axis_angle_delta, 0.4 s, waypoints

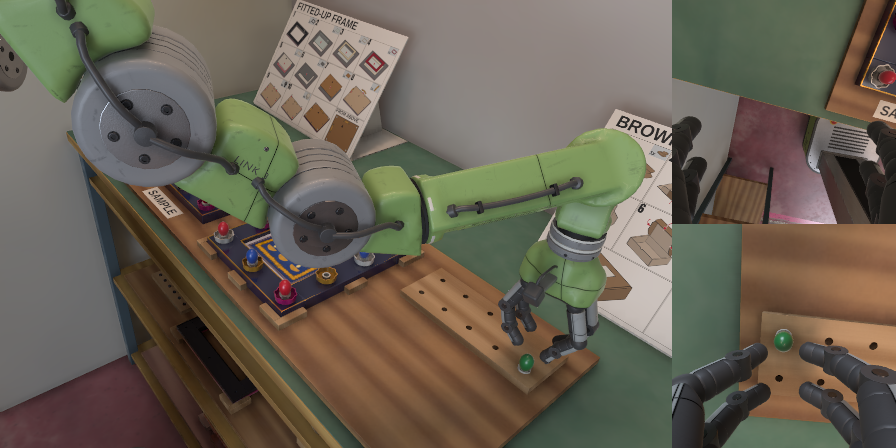R 531 -458 72, 0 0 -100, -5 100 0, 24, tips 18 -20 147, 18 20 146, -18 20 146, -18 -20 146. L 336 458 168, 0 0 -100, 17 -99 0, 126, tips 18 74 147, 18 -74 147, -18 -74 147, -18 74 147. Base. Camera -29 -627 584, 59 59 -56, 73 -68 5

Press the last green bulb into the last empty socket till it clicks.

right position: 0.0 0.0 -2.4; rotation: -0.16 -0.02 0.99 0.9; thumb: 0.0 0.0 0.0; index: 0.0 0.0 0.0; middle: 0.0 0.0 0.0; ring: 0.0 0.0 0.0
left position: 0.0 0.1 0.0; rotation: -1.00 -0.03 -0.01 0.1
base: 0.0 0.0 0.0
